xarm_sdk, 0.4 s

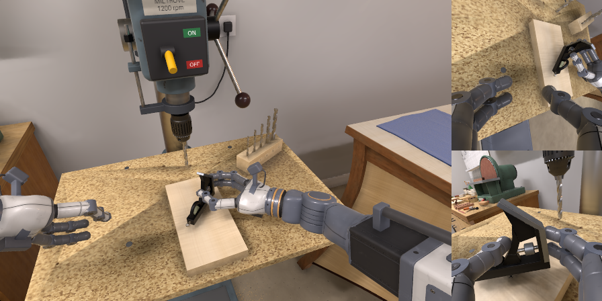R 671 71 983, 69 71 -12, 70 -70 -12, 39, tips 0 -27 144, 12 27 146, -12 30 147. L 592 305 1039, 37 -58 -73, -19 -81 55, 35, tips 0 27 146, 12 -25 147, -12 -25 147. Camera 229 169 1401, 78 -25 -57, -32 -95 -2
right.set_servo_cartesian([671.3, 71.2, 982.7, -135.3, -80.2, 0.7])
right.set_gripper_position(261)
right.move_thumb(0.0, -27.1, 144.5)
right.move_index(11.5, 27.2, 145.7)
right.move_middle(-11.5, 30.2, 146.8)
left.set_servo_cartesian([592.4, 304.9, 1038.5, 143.0, -24.4, 4.1])
left.set_gripper_position(237)
left.move_thumb(0.0, 26.8, 145.9)
left.move_index(11.5, -25.4, 146.5)
left.move_middle(-11.5, -25.3, 146.7)

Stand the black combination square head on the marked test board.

right.set_servo_cartesian([672.3, 72.3, 972.4, -135.5, -80.2, 0.9])
right.set_gripper_position(164)
right.move_thumb(0.0, 1.7, 133.1)
right.move_index(11.5, 13.6, 142.4)
right.move_middle(-11.5, -3.5, 134.8)
left.set_servo_cartesian([592.4, 304.7, 1038.6, 143.1, -24.4, 4.0])
left.set_gripper_position(235)
left.move_index(11.5, -25.6, 146.5)
left.move_middle(-11.5, -25.7, 146.8)
